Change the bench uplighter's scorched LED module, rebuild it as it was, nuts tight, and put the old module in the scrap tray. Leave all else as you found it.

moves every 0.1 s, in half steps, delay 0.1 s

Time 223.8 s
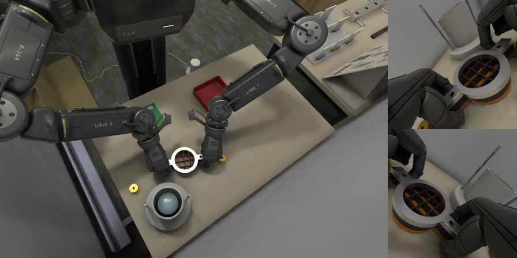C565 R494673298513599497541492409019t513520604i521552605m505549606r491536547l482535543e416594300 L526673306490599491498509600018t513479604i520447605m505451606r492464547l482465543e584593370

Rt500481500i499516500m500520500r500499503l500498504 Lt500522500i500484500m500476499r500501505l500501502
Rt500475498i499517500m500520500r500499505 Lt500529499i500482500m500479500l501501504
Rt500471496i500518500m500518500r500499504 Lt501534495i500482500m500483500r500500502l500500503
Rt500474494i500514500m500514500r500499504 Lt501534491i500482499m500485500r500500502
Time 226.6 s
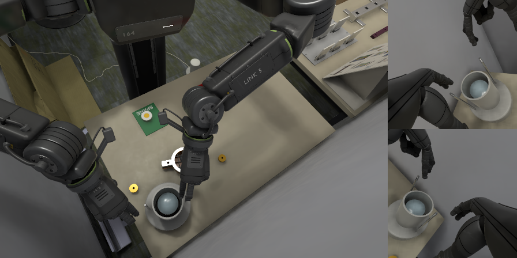C565 R471627264502600501567500426074t512496605i520583606m505582606r492534556l482533550e388564311 L507629279497600498502502600081t513510603i520412605m505411606r492466556l482467550e564561354

R487492481 L446548428500502496500e414552448
L465564452500502496500e435558460
L482566476e459552474
L494548493e480536486
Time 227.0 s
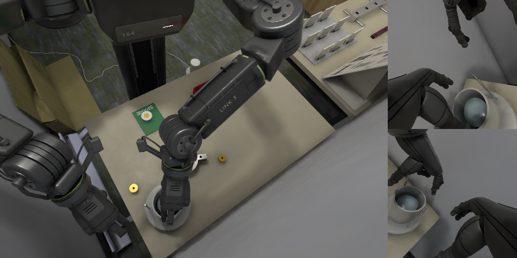C565 R468626260500600501570500428074t512496605i520583606m505582606r492534556l482533550e387564311 L498637267500600500504500600081t513510603i520412605m505411606r492466556l482467550e550568345

Le490518493
L501510503
hold
hold
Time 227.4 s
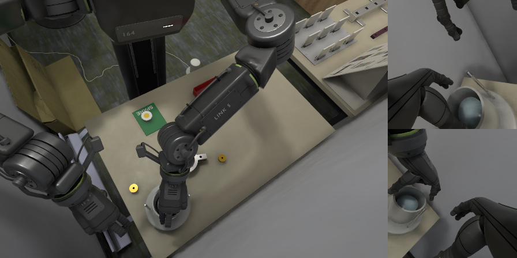C565 R469625260500600500570500428074t512496605i520583606m505582606r492534556l482533550e387564311 L498641267500600500504500600081t513510603i520412605m505411606r492466556l482467550e547572343

hold
L503514504
L503528504
L501534503
L501532503
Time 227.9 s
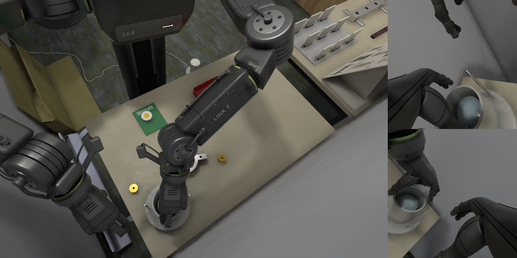C565 R468625260500600500570500428074t512496605i520583606m505582606r492534556l482533550e387564311 L498643267500600499504501600081t513510603i520412605m505411606r492466556l482467550e547573343

L501522503
hold
hold
hold
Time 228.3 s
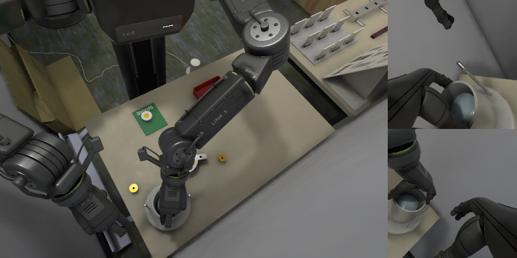C565 R468625260500600500570500428074t512496605i520583606m505582606r492534556l482533550e387564311 L498648267500600499504501600081t513512603i520412605m505411606r492466556l482467550e547576342

hold
Li500501500m500505500
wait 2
Lm500504500
Li500499500m500504500
Lm500504500
Lt500490503i500503501l500500499
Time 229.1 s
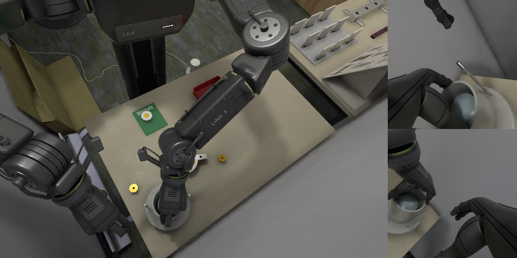C565 R468626260500600500570500428074t512496605i520583606m505582606r492534556l482533550e387564311 L498648267500600499504501600081t513512603i520413605m505417605r492466556l482467550e547576342

Lt500489503i500505501r500500498
Lt500488503m500505500l500500498
Lt500487503i500505501m500507500r500500497l500500498
Lt500487503i500505501m500508500
Lt500486503l500499498
Lt499485503i499506501m500509500r500499499
Lt499483503m500510500r500499499
Lt499482503i499506502
Lt500481503i500507502m500511500r500500499
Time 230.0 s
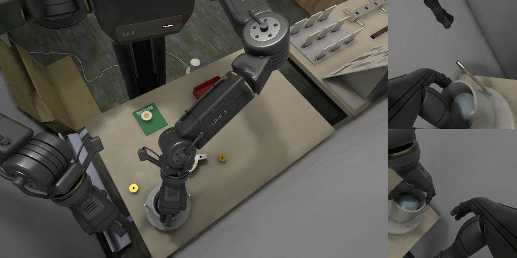C565 R468625260500600500570500428074t512496605i520583606m505582606r492534556l482533550e387564311 L498648267500600500504500600080t513509604i520416605m505417605r492465552l482466547e547576342

Lt500480503i500508502l500500499
Lt500479503i499510502m500512500
L501494503t500478503i499510502m500513500r500500499
L501486503t500476503i499511502
L501468503t500475503m500514499
L501446503t500474503i499512502m500515499r500499499l500500499
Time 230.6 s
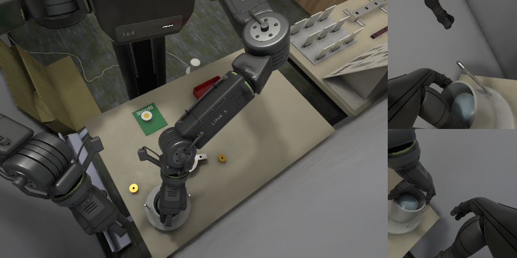C565 R469626260500600500570500428074t512496605i520583606m505582606r492534556l482533550e387564311 L498647267500600499504501600079t513509604i520416606m505417605r492465550l482466546e547576342

L500418504t500472503e505452509
L503388504
R510502507500506500500 L503368504t500470503i499513502m500517499r499500499
R526510510500516500500 L502358505t500469502i499514502
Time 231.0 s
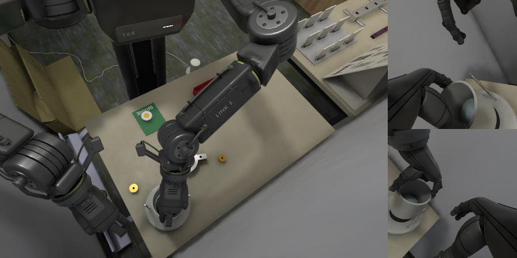C565 R469626260500600500570500428074t512496605i520583606m505582606r492534556l482533550e387564311 L498636267500600499504501600079t513508604i520416606m505417605r492465549l482466545e548569344

R552522516500530500500 L515360510t501467502i499515502m500518499l500499499e510436520
R579536520499544502500 L536366517500498500500e527436533
R601546526499554502500 L567388527500496500500t501465502i499516503m500520499r500499499e547446540
R612550529498558499500 L596418536e571462551
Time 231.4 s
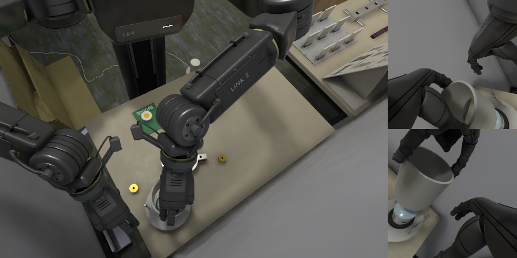C565 R475629261500600501559501419074t512496605i520583606m505582606r492534556l482533550e394563308 L500613267500600499503501600078t513508604i520416606m505417605r491465549l481465544e551558348

R608554529498556499500 L618452545502496501500t501463501i498518502m500521498e587480559
R596558526498548499500 L629478550t501461501i498519502m500521498r500500499e594494564
R570570520498536499500 L629506550t501460501i498519502m500522498l501500499e593508566
R542588513 L623532549500496500500
